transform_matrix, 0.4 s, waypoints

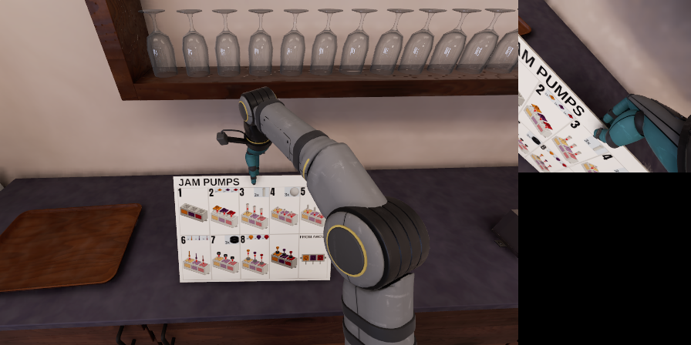R 500 151 255, -38 1 -93, 93 -2 -38, 0, tips 13 34 104, 17 43 105, 5 43 105. Base. Camera 26 156 661, 78 -3 -63, -4 -100 0
matrix: 0.019 0.927 -0.375 0.500 1.000 -0.018 0.006 0.151 -0.001 -0.375 -0.927 0.255; gripper: 0.000; thumb: 0.013 0.034 0.104; index: 0.017 0.043 0.105; middle: 0.005 0.043 0.105
base: 0.000 0.000 0.000

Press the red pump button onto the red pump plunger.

matrix: 0.019 0.941 -0.338 0.490 1.000 -0.019 0.005 0.152 -0.002 -0.338 -0.941 0.260; thumb: 0.017 0.061 0.088; index: 0.016 0.021 0.093; middle: 0.005 0.033 0.099
